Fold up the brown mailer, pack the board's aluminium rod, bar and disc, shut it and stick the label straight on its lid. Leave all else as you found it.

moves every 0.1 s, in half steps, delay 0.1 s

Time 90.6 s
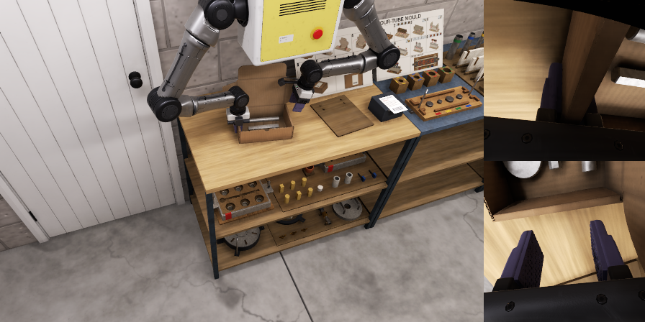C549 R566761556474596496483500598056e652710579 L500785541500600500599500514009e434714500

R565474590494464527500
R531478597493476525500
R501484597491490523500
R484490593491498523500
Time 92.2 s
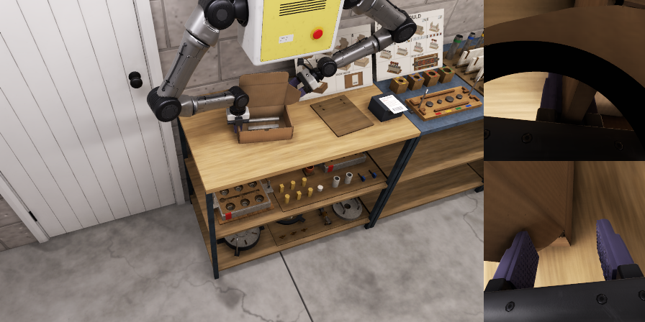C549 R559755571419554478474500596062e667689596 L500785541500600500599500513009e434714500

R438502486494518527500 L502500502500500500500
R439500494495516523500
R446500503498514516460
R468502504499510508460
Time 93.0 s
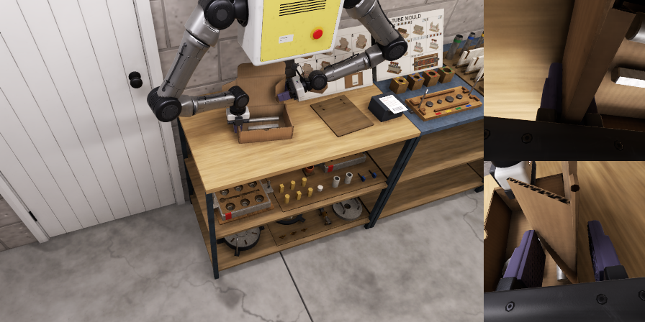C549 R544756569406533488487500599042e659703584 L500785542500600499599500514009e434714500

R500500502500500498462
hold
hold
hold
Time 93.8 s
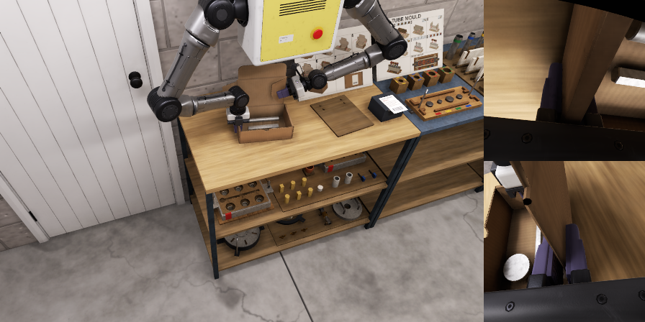C549 R544755569407534486486501599008e659703585 L500785542500600499599500514009e434714500

L502500498500500500517
hold
hold
hold
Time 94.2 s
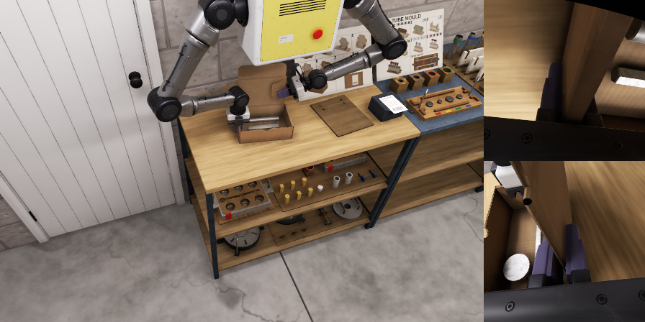C549 R544755569407534486485501599008e659702586 L500785542500600499599500514009e434714500

hold
hold
hold
hold
L498484502
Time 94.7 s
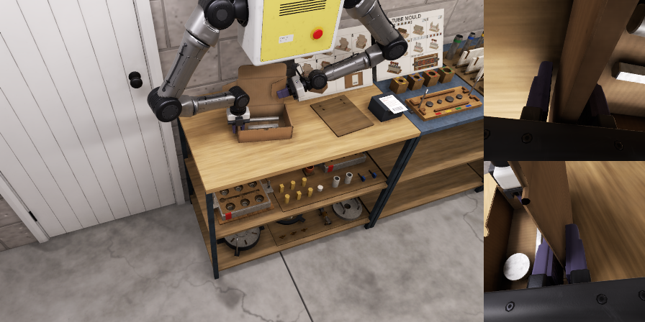C549 R544755569407534487486500599008e659703585 L501785541500600499599500514026e435714500

L497454506
L495430507500502500536
L493420507500506500500
L488432504502520498500e467480513
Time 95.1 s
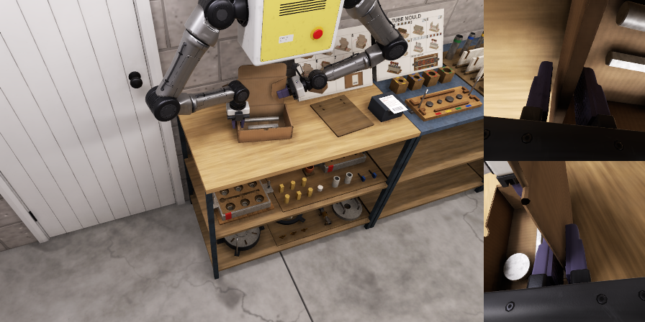C549 R544755569407534487486500599008e659703585 L500777542500600500599500513026e433713500

L482456500505540495500
L475476497507556495500
L477486493509560493500
L477490493509560493500
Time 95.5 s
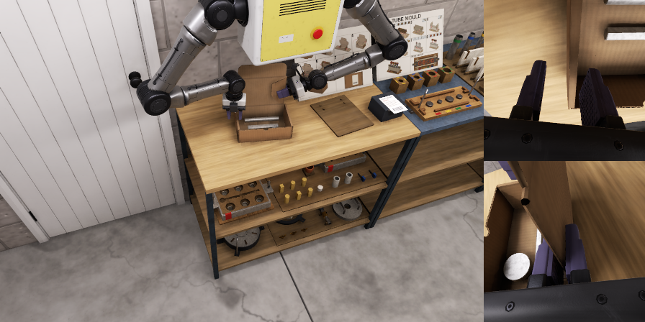C549 R544755569407534487487500599008e659702585 L496766543503600503599498487042e424707503

L477490493509560493500
L477490495509560493500
L479488495509560491500
L478488499509560489500
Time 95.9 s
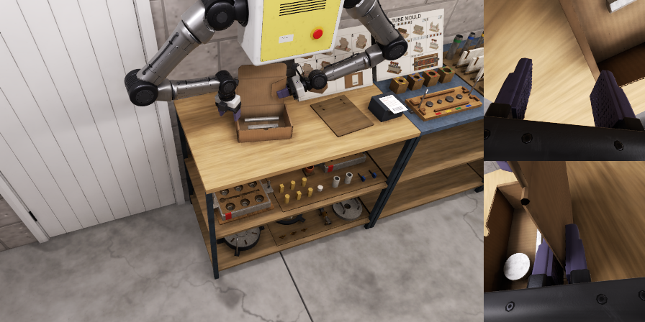C549 R544755569407534487487500599008e659702585 L492764541511599507583495444062e414699505

L476486503511558488500
L477486511511558488500
L476488517509560489500e464456531
L473488526509560489500
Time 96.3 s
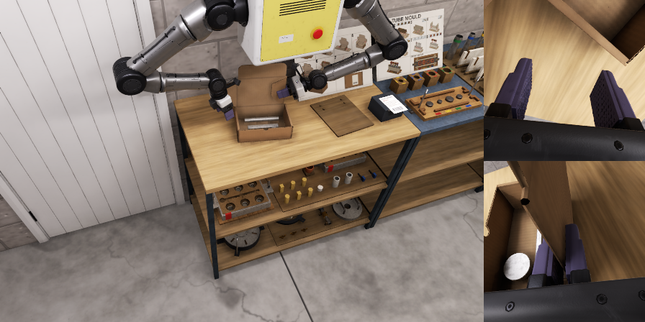C549 R544755569407534487487500599008e659702585 L487761542522597507550495414062e406689508

L470488530506558487500
L467486541506556485500
L463486557507556481500
L466486573505542477500
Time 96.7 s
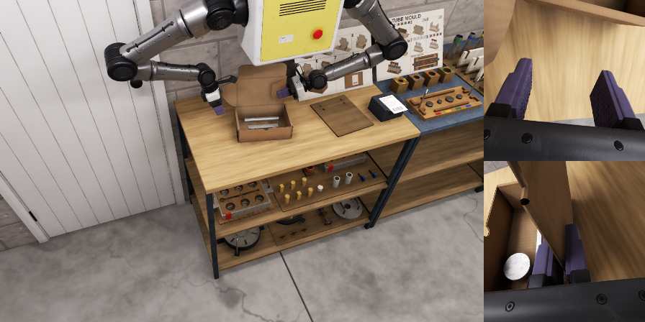C549 R544755569407534487487500599008e659703585 L481758548533595500509497400062e399679516

L473488586501520478500
L482488593497506476500
L493490594497500476500
L511494577498498474500
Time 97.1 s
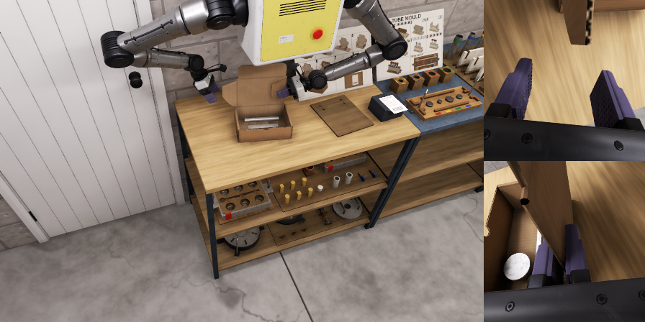C549 R544755569407534487487500599008e659703585 L475755566548588494489499401062e397674525

L537498547498496472500
L548500512496494474500
L544502482497494476500
L533502461499496478500
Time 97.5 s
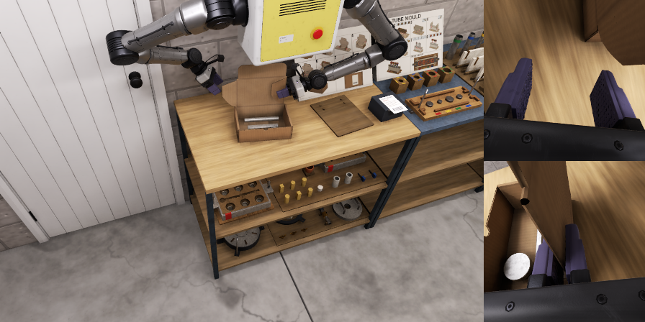C549 R544755569407534487487500599008e659703585 L481755577564577494491499400062e399678532

L525502450500496482500
L527502448500496482500
L538502450499494478500
L547502461498490474500
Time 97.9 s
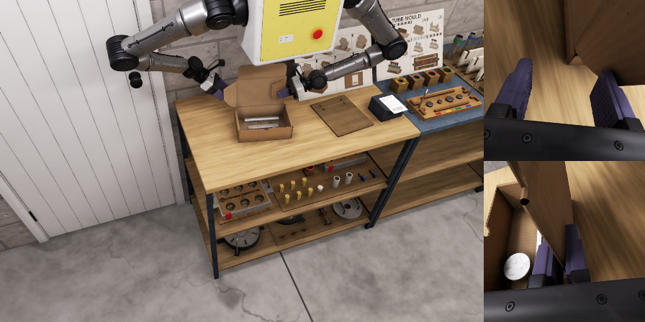C549 R544755569407534487486500599008e659703585 L487755568575566495494500400062e399680526

L553504475500488470500
L555504488500484470500
L559504500500484472500
L558502508503484475500e532548486
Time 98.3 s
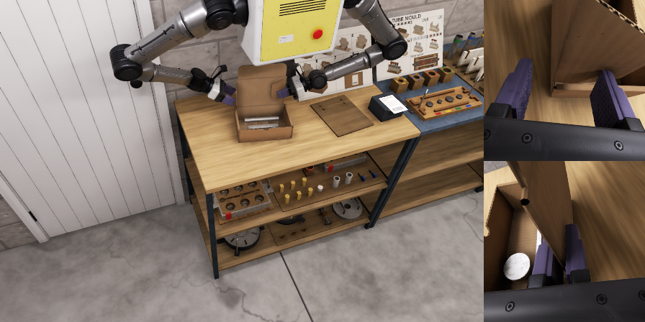C549 R544755569407534487486500599008e659703585 L497756562587549502503499400062e403687521

L556502513503484479500e533544489
L540502511502488486460
L519500505501494494460
L504500501500498500460
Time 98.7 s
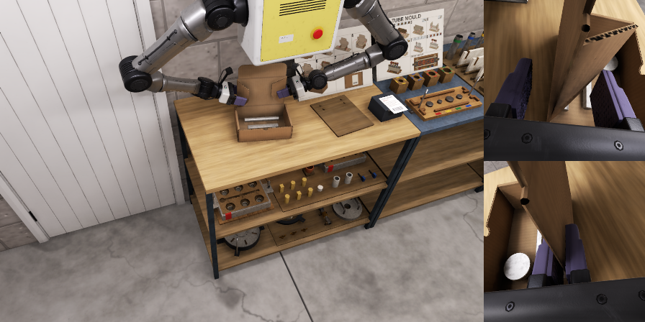C549 R544755569407534487487500599008e659702585 L508756564593535512513500401062e410696518

hold
L498500502500500500460
L498500502500500500460
L500500500500500500464
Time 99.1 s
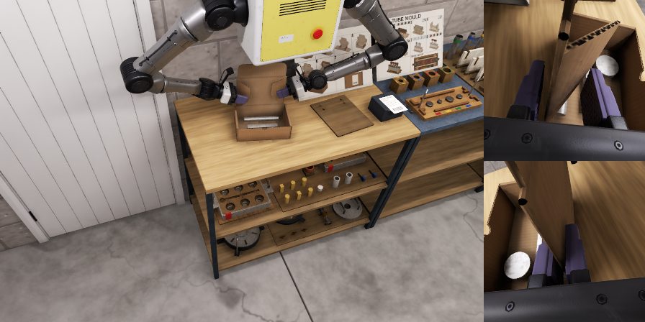C549 R544755569407534488487500599007e659703584 L509756564593535513514500401036e410696518

L500500500
hold
L502500498
hold
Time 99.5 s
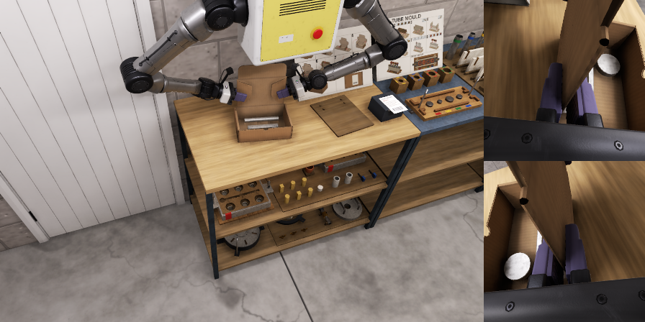C549 R544755569407534487486500599008e659702585 L509756564593535512513500401009e410696518

hold
L502500500500498500540
L502500500500498500540
L502500502500498500540
L502500502500498500540
L500500500500498500540
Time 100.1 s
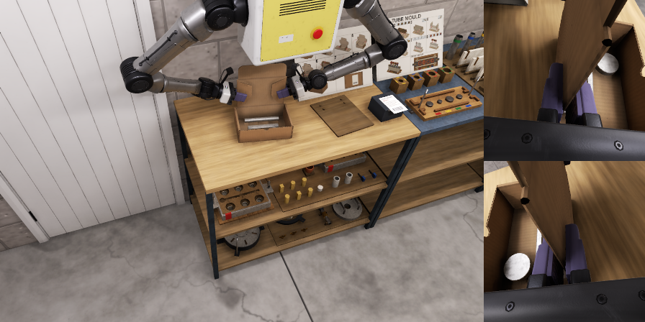C549 R544755569407534487486500599008e659702585 L509756564593535511512500401008e410696518

L500500500500498500540
hold
hold
hold
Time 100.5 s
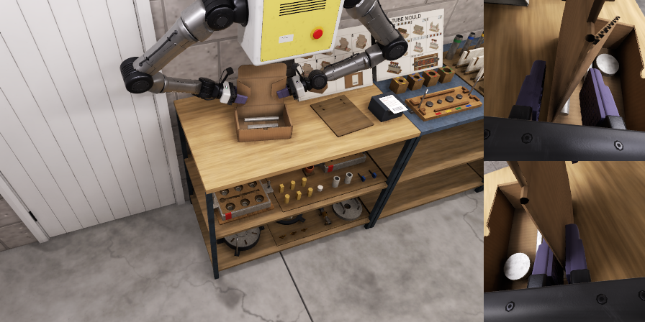C549 R544755569407534488487500599008e659703584 L509756564593535512513500401043e410696518

hold
hold
hold
L483500496500502502500
L454500488501504504500
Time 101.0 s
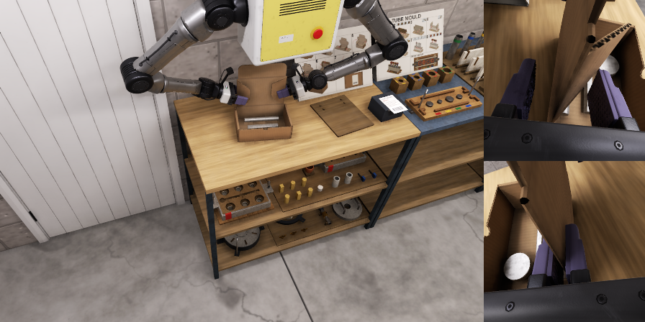C549 R544755569407534488487500599008e659703584 L509756564593535512513500401056e410696518

L427498486501506510500
L420494489498508518500
L435488497493508525494
L463480507488506532500e463444541
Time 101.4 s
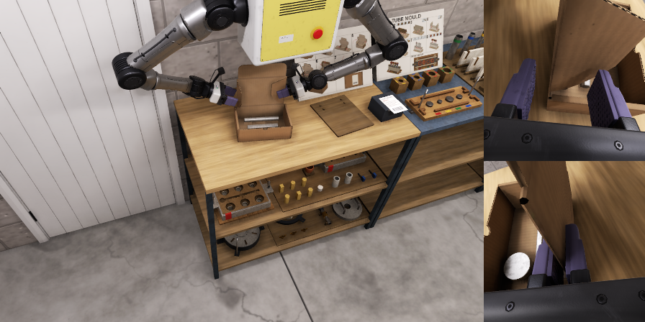C549 R544755569407534488487500599008e659703584 L496755562590542508509501400056e404688515

L484474514485502536500e469452553
L490466517483500537500e480462543
L492460515481498537500e491480523
L492458517479498537500e496494517
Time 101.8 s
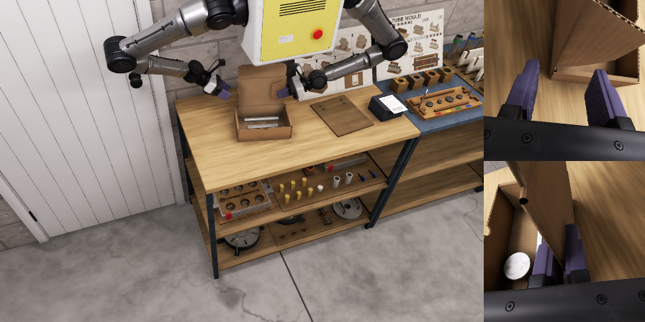C549 R544755569407534488487500599008e659703584 L490750564577563501507492401050e398677523

L494440529474496532500e497494535
L496416547467496523500
L516412556465498511500
L544422555468502500500
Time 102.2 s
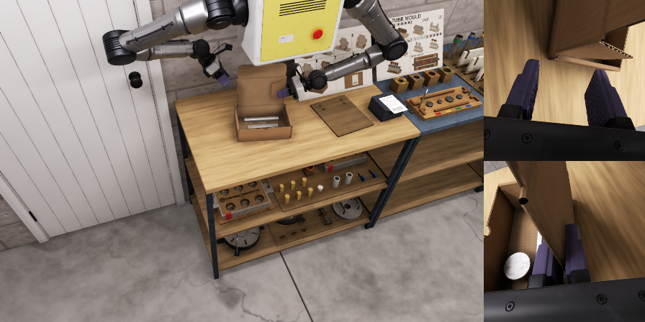C549 R544755569407534488487500599008e659703584 L489737570561579488513475404050e397675531

L574446542475502495500
L596470525485500496500
L595488503494500497500
L581494489496500499500
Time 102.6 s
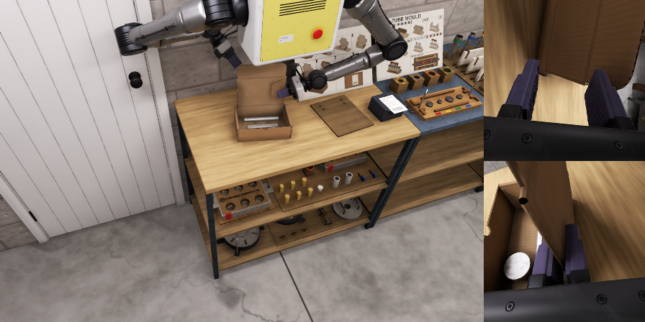C549 R544755569407534487487500599007e659703584 L503725579561575474513459410050e404681551

L557498474496500499500
L539502460494500499500
L520508453492500499500
L511512450492500497500
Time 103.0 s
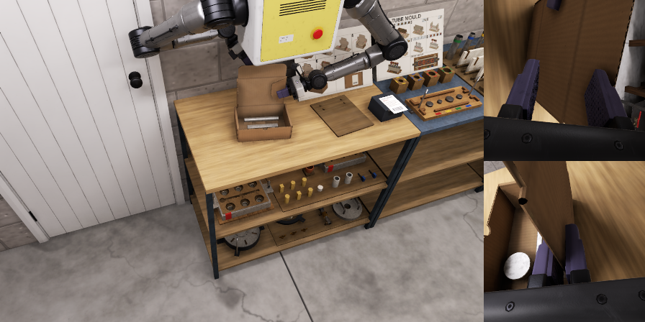C549 R544756569407534488487500599008e659703584 L516724575561574471512455411049e411689559

L508524455490500497500
L506536459488500498500
L504542469490500497500e504514481
L503544477492498499500
